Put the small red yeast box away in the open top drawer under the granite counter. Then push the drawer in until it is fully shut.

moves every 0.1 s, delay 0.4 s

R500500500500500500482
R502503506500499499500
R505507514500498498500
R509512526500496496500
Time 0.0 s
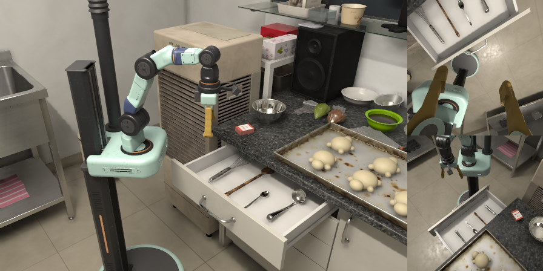C530 R502635499500600500492500400100e455588516

R513517537500495494500
R515520544500494493500
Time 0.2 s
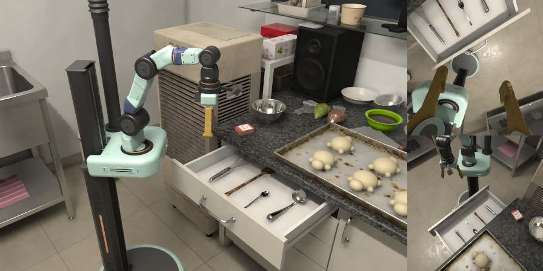C530 R502635500500600500492500400100e455588516

R516522548501493493500
R517523549501492492500
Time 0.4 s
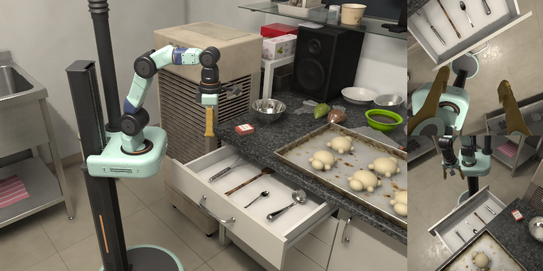C530 R503637503502600500494500400084e454588517

R517523549502492492500
R517523549502493492500
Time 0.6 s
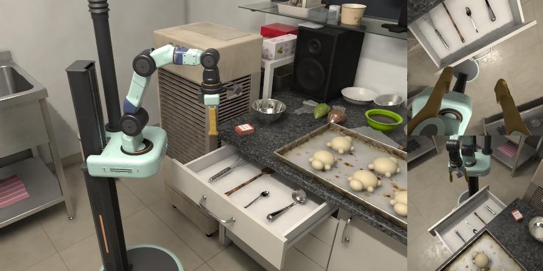C530 R506641511506600499498499400082e453587519

R518523549502493492500
R518523550502493492500
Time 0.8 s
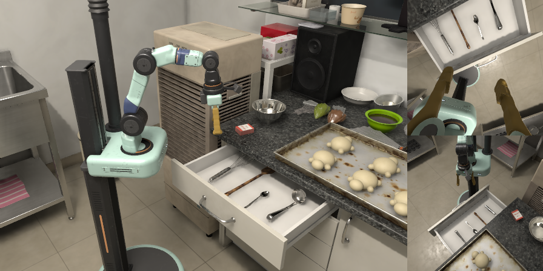C530 R509646522511599499503499400082e452587521

R517523550502492492500
R517522550503492492500
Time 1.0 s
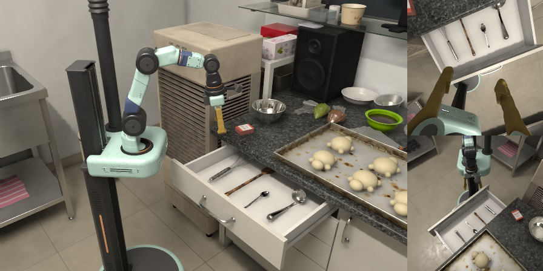C530 R513651532516599501508499400082e453587524

R517522550503492492500
R517523550503493492500
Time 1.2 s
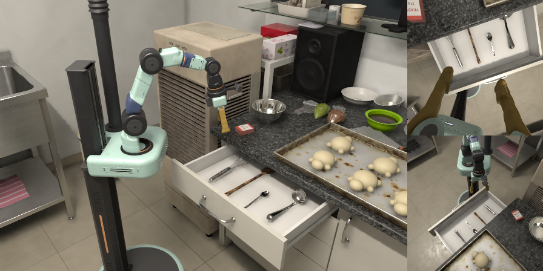C530 R517656542522598502513499401082e455588527

R518523550503493492500
R518523550504492492500
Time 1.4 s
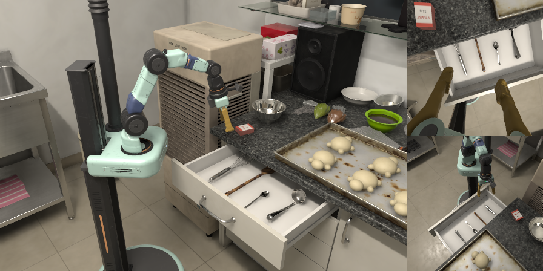C530 R520660552527596504519499402082e458590530

R517522550504492492500
R517521548504493492500
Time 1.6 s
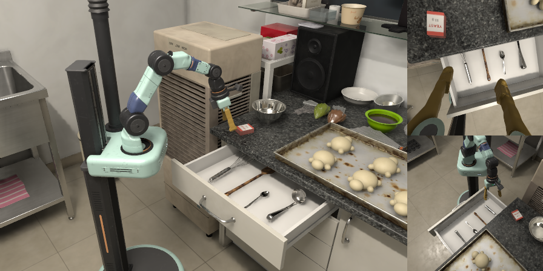C530 R524665563531595506524499403082e462592535

R516521546504493493500
R514517538503494494500
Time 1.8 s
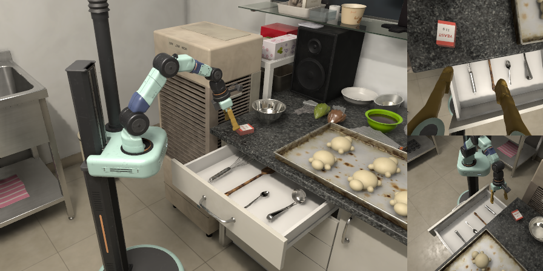C530 R527670573536593510528499404082e465596540

R510512528502495496500
R506507517502497497500
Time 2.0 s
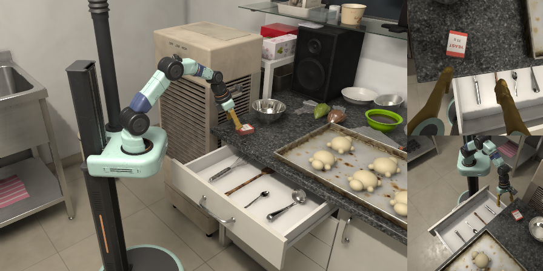C530 R531675583540591513533499406082e468601545

hold
hold
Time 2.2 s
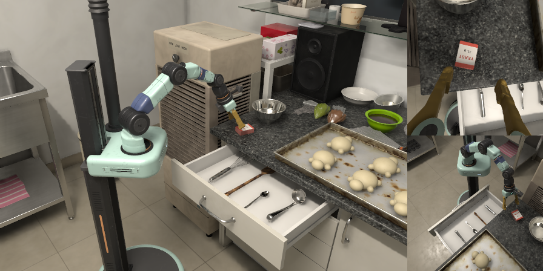C530 R534679592543589517538500407082e471607550

hold
hold
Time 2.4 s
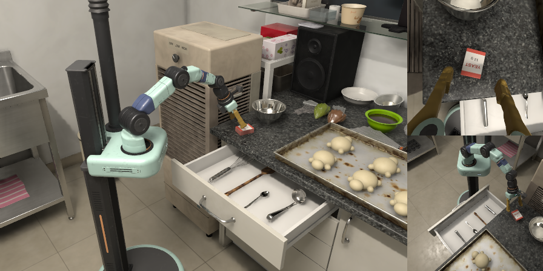C530 R535681598545587519540499409082e473612554

R501501500
R504507502
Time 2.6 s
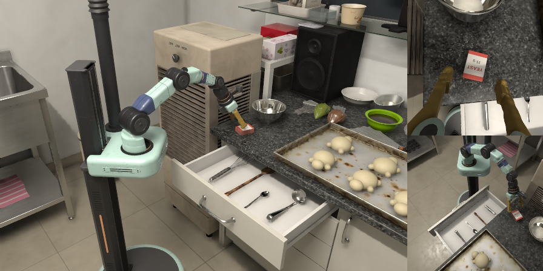C530 R536682598545587520541500409082e473614554

R507514503
R510519504
R511521505
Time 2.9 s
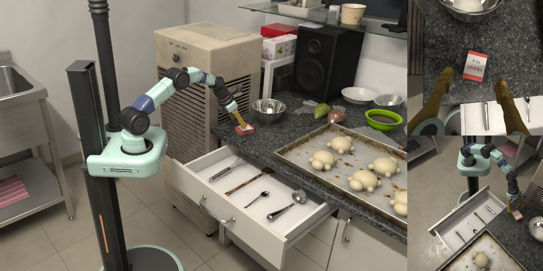C530 R536682598546587520541500409082e473614554

R510519505
R507516504
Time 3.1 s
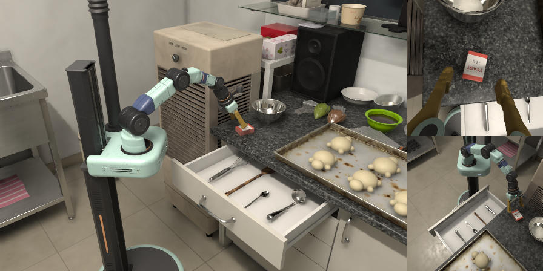C530 R536683599546587520541500409082e474615555

R504509502
hold
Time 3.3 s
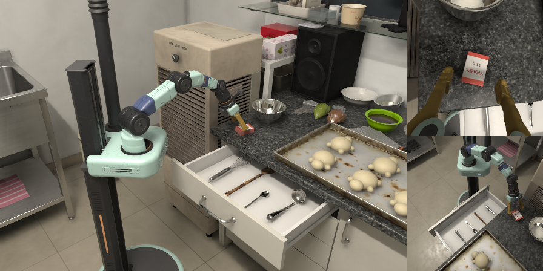C530 R538687600545587520541500409082e475619556

hold
R500499500500500500465
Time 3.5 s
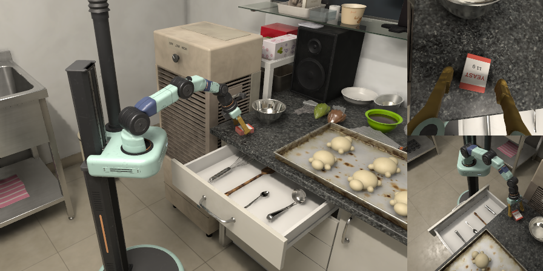C530 R541691601545587520541500409082e477625557

hold
hold
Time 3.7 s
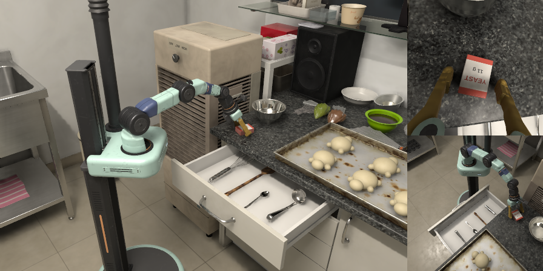C530 R542693601545587520541500409082e478628557

hold
hold
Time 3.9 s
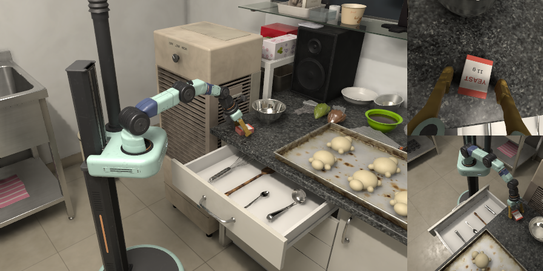C530 R542693601546587520541500409082e478628557

hold
hold
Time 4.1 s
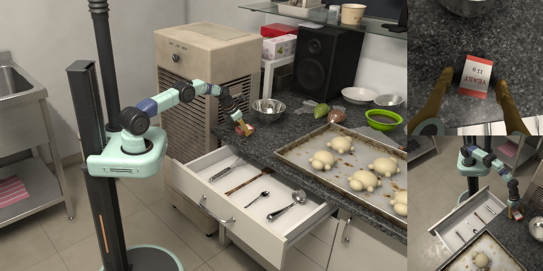C530 R542693601545587520541500409079e478628557

hold
R501494497
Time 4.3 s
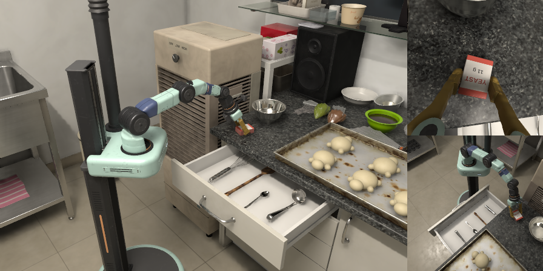C530 R542693601545587520541500409049e478628557

R501487494
R501480492
R500476491
R500479492
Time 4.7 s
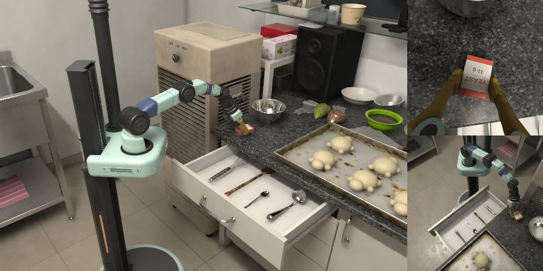C530 R542693601545587520541500409049e478628557

R501485494
R501492496
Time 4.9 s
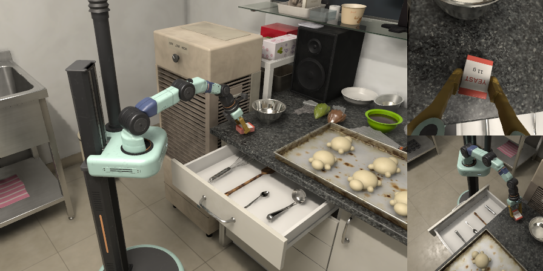C530 R542690600546587520541500409049e478626556

hold
hold
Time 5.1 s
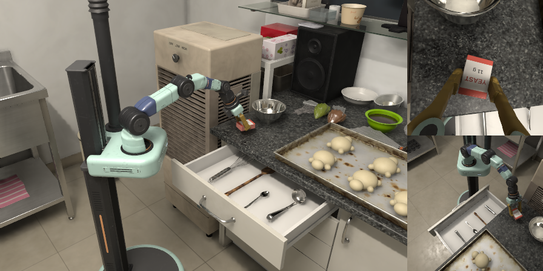C530 R542685598546587520541500409049e477622555

hold
R501500490500503500500
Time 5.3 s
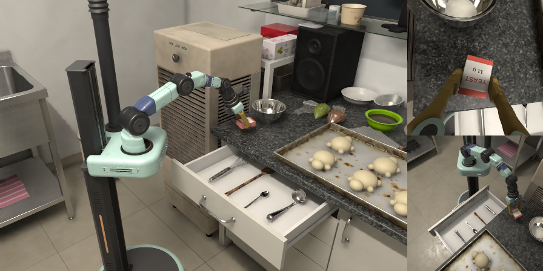C530 R542682597546587520541500409049e477619554

R503500478500507500500
R505500463500512500500
R506500452500516500500
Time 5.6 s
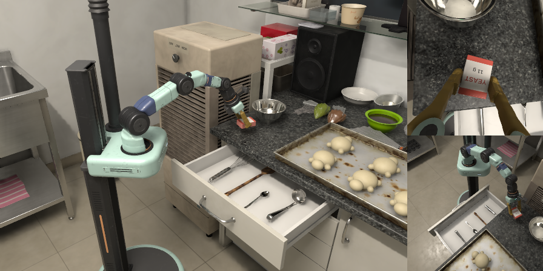C530 R542682597545587520541500409049e477619554

R506499446500518500500
R506499443500519500500
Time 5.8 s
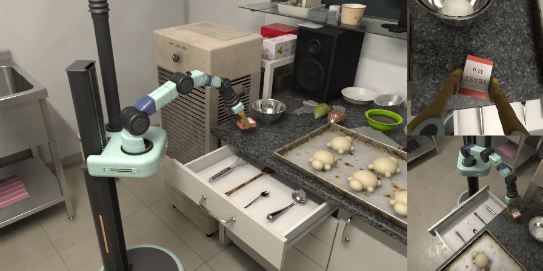C530 R543682594546587519538500408049e477618553

R507500442499520500500
R507500442499520500500
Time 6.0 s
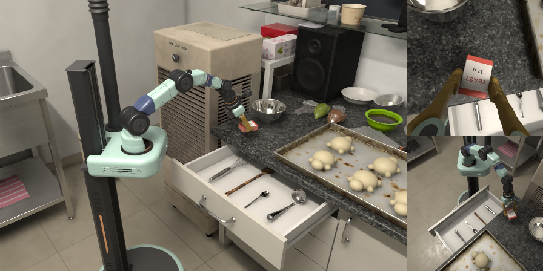C530 R544682586548587515529500404049e476614551

R507500442499520500500
R507500442499520500500
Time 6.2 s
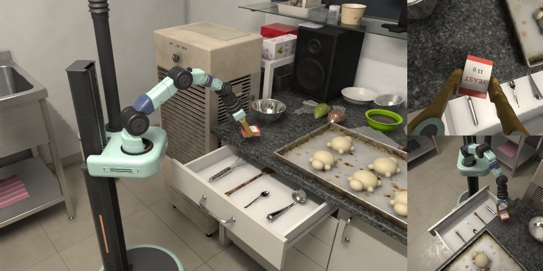C530 R545682574549587509517501401049e476610547

R507501442499520500500
R506503442499519500500
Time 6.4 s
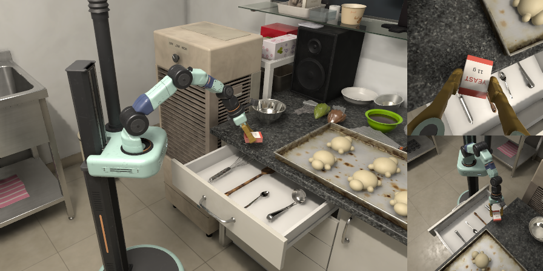C530 R546682562550587502503501400049e476607542

R506510443499520500500
R506517446499520500500
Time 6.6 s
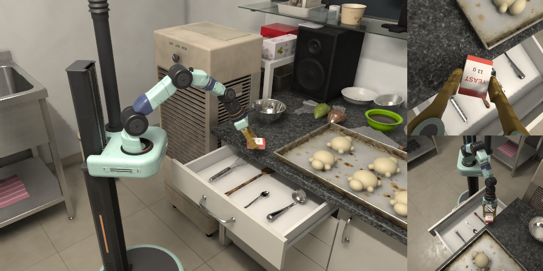C530 R548682550549587495489501401049e477606539

R505528452499520500500
R504538460499520500500
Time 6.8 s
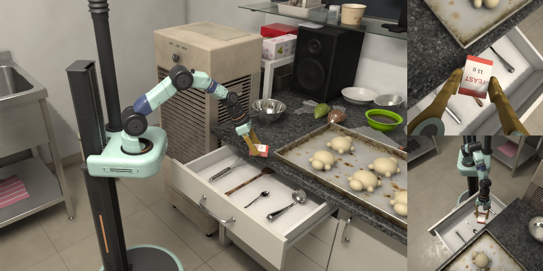C530 R549682539548587488475501403049e478605535

R503547471499519499500
R502552481499518499500
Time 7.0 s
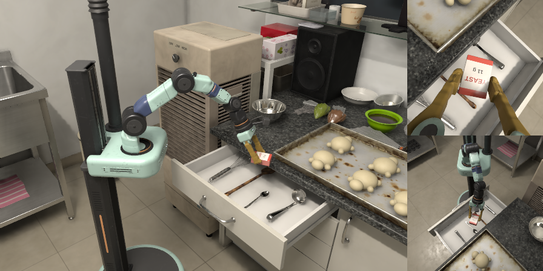C530 R550685527546587482462501408049e480606531

R501554490499515500500
R500552496500510500500
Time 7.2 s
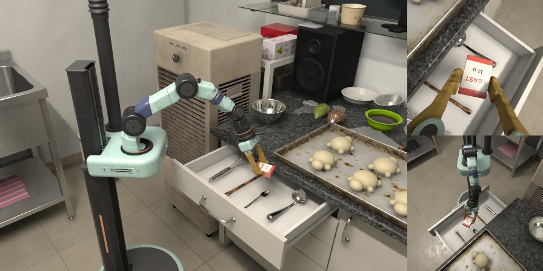C530 R551691518543587475449500414049e483610528

R500543499
R500532500500501499500
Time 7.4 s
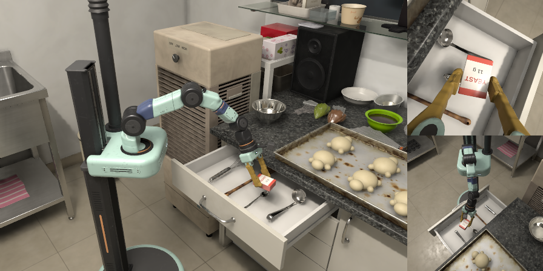C530 R552702512539587470438500421049e487618527

R500521501
R500513501500500500517
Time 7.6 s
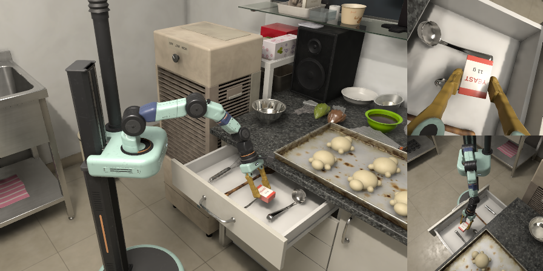C530 R552713510535587465431499428049e490628527

R500506500
R500502500
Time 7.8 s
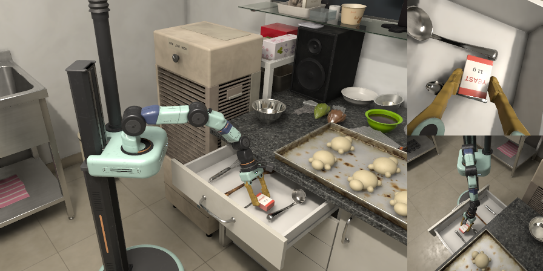C530 R552721510535587465429500429049e492636527

hold
hold
